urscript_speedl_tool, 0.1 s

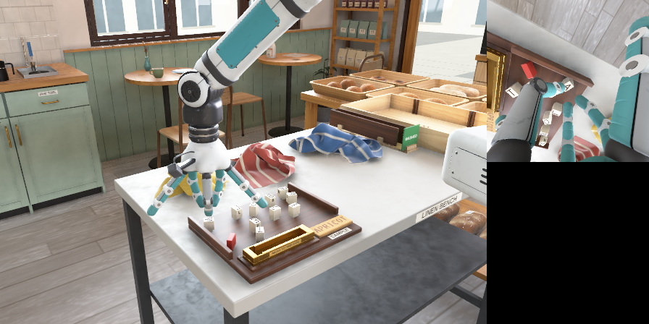R -82 416 764, 0 100 0, -11 0 99, 26, tips 0 -21 146, 113 -36 129, 12 17 147, -12 17 147, -112 -36 130. Base. Camera 489, -1 39 92, 100 2 0

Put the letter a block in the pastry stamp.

speedl(in_tool([-0.003, 0.001, 0.067, 0.00, 0.00, 0.00]), a=5)
rq_move(212)
set_thumb([0.000, 0.000, 0.000])
set_index([0.000, 0.000, 0.000])
set_middle([0.000, 0.000, 0.000])
set_ring([0.000, 0.000, 0.000])
set_little([0.000, 0.000, 0.000])
set_base([0.000, 0.000, 0.00])
